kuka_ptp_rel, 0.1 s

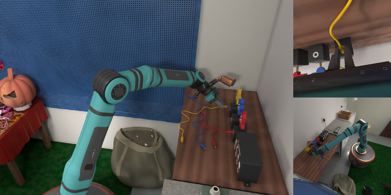R joints -25 23 89 -52 47 81, 938 265 61, 65 -31 -69, 43 90 0, 12. Base. Camera 287 -709 873, 18 81 -56, 97 -23 -3

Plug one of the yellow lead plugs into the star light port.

PTP_REL {A1 0.21, A2 0.37, A3 -0.46, A4 0.74, A5 0.25, A6 -0.87}
GRIP(0.2)
